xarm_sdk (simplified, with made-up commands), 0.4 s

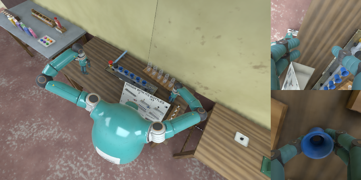R 494 -285 33, 0 0 -100, -99 -16 0, 28, tips 0 -22 145, 12 22 147, -12 23 146. L 299 470 315, 0 0 -100, 97 24 0, 56, tips 0 37 145, 12 -36 147, -12 -36 147. Base. Camera -178 -160 1219, 45 18 -88, 41 -91 3
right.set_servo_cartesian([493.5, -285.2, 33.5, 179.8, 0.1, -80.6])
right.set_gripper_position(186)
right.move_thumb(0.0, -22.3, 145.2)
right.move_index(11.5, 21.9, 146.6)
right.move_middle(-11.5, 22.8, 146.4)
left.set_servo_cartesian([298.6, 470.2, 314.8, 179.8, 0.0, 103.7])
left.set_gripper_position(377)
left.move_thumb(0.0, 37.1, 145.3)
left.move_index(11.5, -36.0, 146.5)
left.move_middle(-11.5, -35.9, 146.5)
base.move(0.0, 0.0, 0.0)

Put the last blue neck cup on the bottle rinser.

right.set_servo_cartesian([496.2, -224.2, 71.4, 179.8, -0.3, -82.8])
right.set_gripper_position(84)
right.move_thumb(0.0, -12.3, 142.4)
right.move_index(11.5, 13.0, 144.1)
right.move_middle(-11.5, 14.4, 144.4)
left.set_servo_cartesian([298.5, 470.4, 314.8, 179.8, 0.0, 103.7])
left.set_gripper_position(378)
left.move_thumb(0.0, 37.4, 145.4)
left.move_index(11.5, -36.1, 146.5)
left.move_middle(-11.5, -36.0, 146.5)
base.move(0.1, 0.1, 0.0)
